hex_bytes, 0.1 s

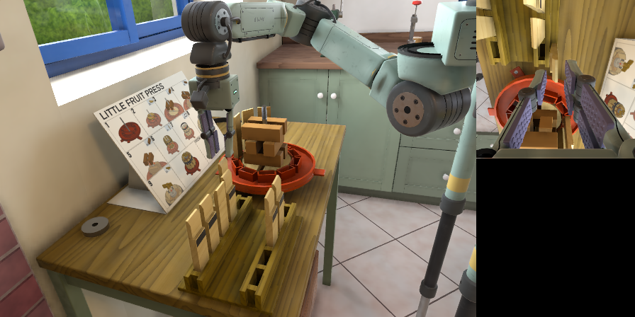R -59 300 642, 0 100 0, -95 0 32, 23. Base. Camera 1259, -3 46 89, 100 7 0

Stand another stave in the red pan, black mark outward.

8047F8875800800800CE1800800800
